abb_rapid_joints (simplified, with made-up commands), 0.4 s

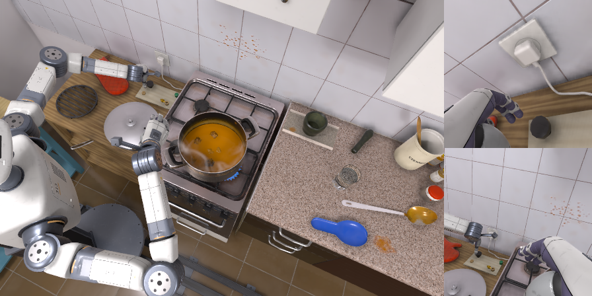R joints 94 41 -73 117 89 -48 49, 459 37 433, -14 53 -84, 75 61 26, 96, tips 15 -12 123, 21 106 124, 4 106 125, -13 107 122, -28 104 102. L joints 81 64 -103 83 45 -73 100, 573 545 104, -2 8 -100, -40 -91 -7, 58, tips 15 -11 125, 23 -83 126, 6 -83 125, -10 -40 66, -21 -39 60. Torso joints 664. Base. Camera 427 -516 1326, 24 38 -89, 89 -46 5
T_ROB_R: MoveAbsJ [94.1,41.2,-72.7,117.4,88.8,-48.2,49.2], v10, fine, tool0;
T_ROB_R: g_MoveTo 96.0;
T_ROB_R: Set_thumb [15.0,-12.1,123.1];
T_ROB_R: Set_index [21.1,105.7,124.2];
T_ROB_R: Set_middle [4.0,106.3,125.3];
T_ROB_R: Set_ring [-12.5,106.7,121.6];
T_ROB_R: Set_little [-28.1,104.4,102.2];
T_ROB_L: MoveAbsJ [80.6,63.7,-103.3,82.7,45.2,-73.2,100.1], v10, fine, tool0;
T_ROB_L: g_MoveTo 57.6;
T_ROB_L: Set_thumb [15.0,-10.7,124.5];
T_ROB_L: Set_index [23.2,-83.1,125.6];
T_ROB_L: Set_middle [6.4,-83.5,125.3];
T_ROB_L: Set_ring [-9.8,-40.5,66.1];
T_ROB_L: Set_little [-21.4,-39.4,59.7];
Set_torso [664.1];
Set_base [0.0,0.0,0.0];

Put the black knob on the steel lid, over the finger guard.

T_ROB_R: Set_thumb [14.9,-12.0,123.1];
T_ROB_R: Set_ring [-12.6,106.7,121.6];
T_ROB_L: MoveAbsJ [78.7,58.7,-100.1,69.8,52.2,-73.5,102.1], v150, fine, tool0;
T_ROB_L: Set_thumb [15.2,-10.1,124.5];
T_ROB_L: Set_index [23.2,-83.3,125.6];
T_ROB_L: Set_middle [6.4,-83.7,125.4];
T_ROB_L: Set_ring [-9.8,-40.5,66.2];
T_ROB_L: Set_little [-21.2,-39.4,59.8];
Set_base [0.0,0.1,0.0];
